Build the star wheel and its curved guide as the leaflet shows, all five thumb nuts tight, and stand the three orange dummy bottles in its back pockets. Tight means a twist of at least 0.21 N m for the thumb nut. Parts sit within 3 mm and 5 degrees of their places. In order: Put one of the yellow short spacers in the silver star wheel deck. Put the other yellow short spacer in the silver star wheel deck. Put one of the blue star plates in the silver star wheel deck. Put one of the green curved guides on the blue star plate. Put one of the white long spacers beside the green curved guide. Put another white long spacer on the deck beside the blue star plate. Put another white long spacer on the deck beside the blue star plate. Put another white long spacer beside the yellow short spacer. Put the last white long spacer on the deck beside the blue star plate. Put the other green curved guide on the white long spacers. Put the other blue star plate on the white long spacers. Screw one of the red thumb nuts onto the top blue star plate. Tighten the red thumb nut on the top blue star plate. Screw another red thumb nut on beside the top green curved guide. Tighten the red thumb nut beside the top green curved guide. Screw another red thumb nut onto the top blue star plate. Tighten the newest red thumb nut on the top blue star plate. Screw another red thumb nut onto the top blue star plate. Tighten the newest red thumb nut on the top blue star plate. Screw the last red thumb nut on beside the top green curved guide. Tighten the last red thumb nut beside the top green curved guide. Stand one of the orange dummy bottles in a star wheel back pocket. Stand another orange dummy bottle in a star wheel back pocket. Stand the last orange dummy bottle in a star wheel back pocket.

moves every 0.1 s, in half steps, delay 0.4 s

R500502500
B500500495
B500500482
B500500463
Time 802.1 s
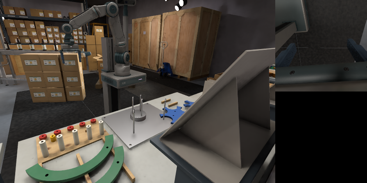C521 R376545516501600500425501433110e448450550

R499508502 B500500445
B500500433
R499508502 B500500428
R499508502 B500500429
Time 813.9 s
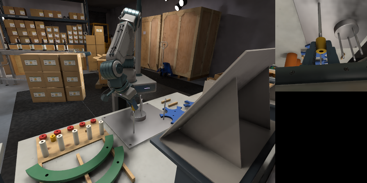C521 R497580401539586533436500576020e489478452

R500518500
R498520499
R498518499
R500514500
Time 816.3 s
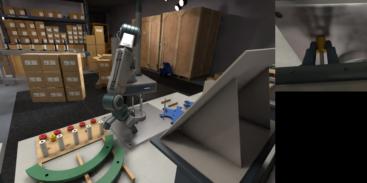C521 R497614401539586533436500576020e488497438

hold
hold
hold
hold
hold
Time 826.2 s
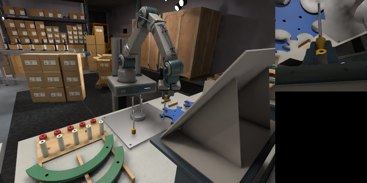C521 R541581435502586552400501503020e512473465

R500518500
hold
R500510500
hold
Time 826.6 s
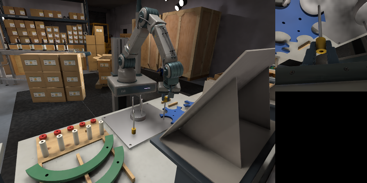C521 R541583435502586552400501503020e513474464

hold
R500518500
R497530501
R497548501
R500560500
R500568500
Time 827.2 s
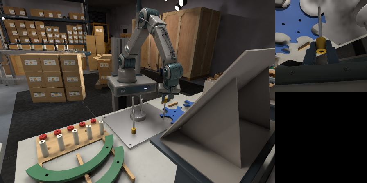C521 R541585435502586552400501503020e513474463

R500568500
R500568500
R500566500
R500568500e519536480
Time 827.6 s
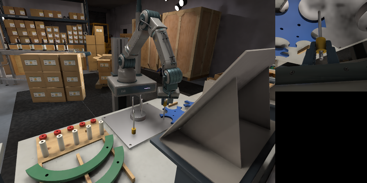C521 R541592435502586552400501503020e515478460

R500566500
R500554500
R500540500
R500522500
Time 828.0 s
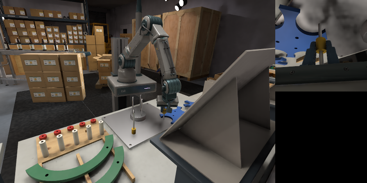C521 R541604435502585552400500503020e517485455

R500514500
hold
hold
hold
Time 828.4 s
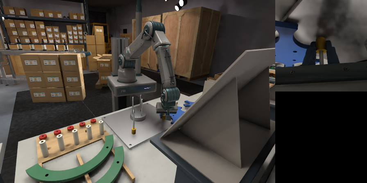C521 R541613435502586552400500503020e520492452

R500508500500500500520
hold
hold
hold
hold
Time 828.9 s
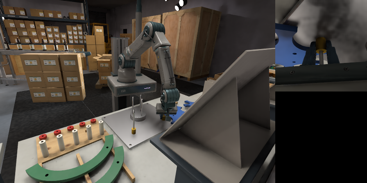C521 R541614435502586552400501503020e520492451

hold
R501500498
R500492494
R500480485
R499470478497498501508
R508458466487488499500
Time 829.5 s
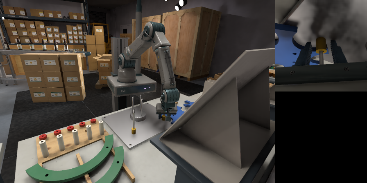C521 R541614435502586552400501503040e520492451

R522450464477474497500
R549458471472466495500
R574476484470464494500
R585494495471464492500
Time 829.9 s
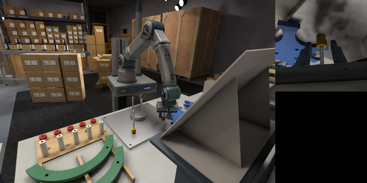C521 R541609433502586551400500503044e519490453

R584506501472466490500
R586516506472466488500
R592526508471464486500
R586538508474466485500
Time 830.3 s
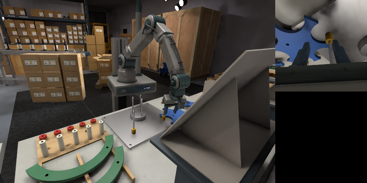C521 R549600427496594535402502482048e522483461

R567544506478470486500
R539542501483478489500
R520534500489486491500
R504524500
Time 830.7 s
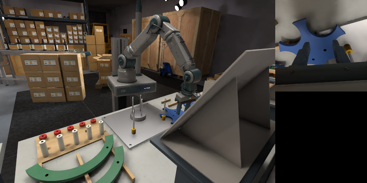C521 R567601427497599515410504457048e530482468

R500514500498498499500
hold
hold
hold
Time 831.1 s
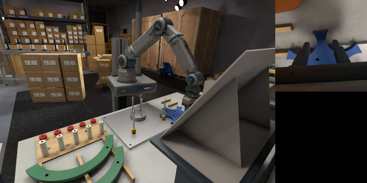C521 R577608428503600502418504443048e534484469

R498520499
R498532499
R498540499
R499536497
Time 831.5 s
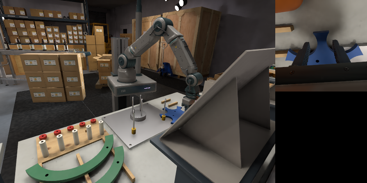C521 R577609428504600501419504442048e534484469

R500526500
R500514500
hold
R497508501500500500460
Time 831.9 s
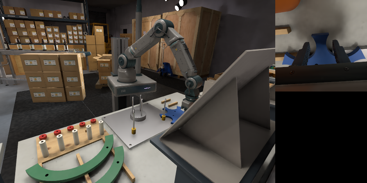C521 R577613428504600502419504442048e535487468

R498508499500500500460
R500508500500500500460
hold
hold
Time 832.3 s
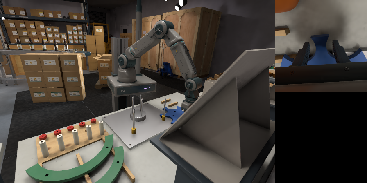C521 R577615428504600502419504442048e536488467

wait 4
R500486500
R500460500
R498432499500504500500
R497422501502508501500
R499432502502508501500
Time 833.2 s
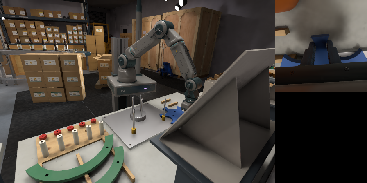C521 R576615428504600502419504442025e536488467

R499450502502506501500
R499478502
R500496500
hold
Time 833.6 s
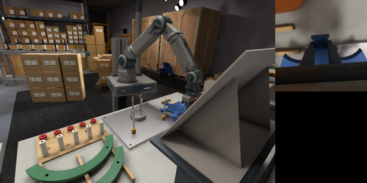C521 R576602428504600501417504444025e532480471

hold
R498494499501502503500
R498480499
R492452499502506501500
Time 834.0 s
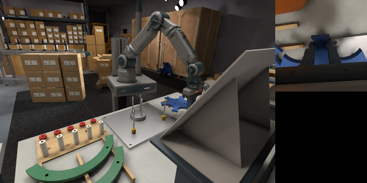C521 R577595428504600501416504446025e530476474

R479430498502510501500
R453420493501516503500
R428430491501518503500
R405448488501518503500
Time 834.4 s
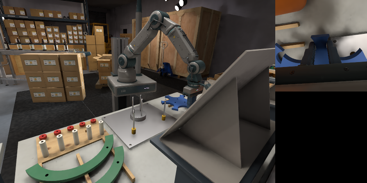C521 R576591428503600501415504447025e530475475

R393466487501516503500
R387484485501516503500
R387496485501518503500
R385502484501518503500
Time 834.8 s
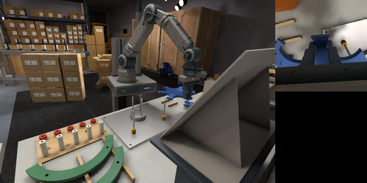C521 R566575426503600501410503457025e521466481

R384502486501518503500
R383504485503518503500
R384508486503518503500
R385516484503518503500
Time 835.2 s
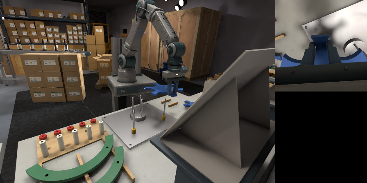C521 R543571423502600500405502468025e510459484

R393522485501516503500
R413534489502514501500
R442544493502512501500
R471538496
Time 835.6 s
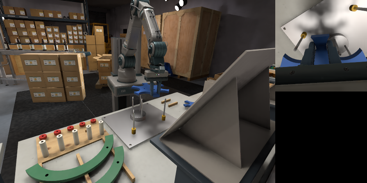C521 R520571421500600501402501480025e501456485

R490524498
R497512501
hold
hold
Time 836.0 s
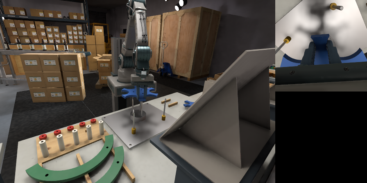C521 R504577418500600501401500489025e496457481

R502506501
hold
hold
hold
R500510500
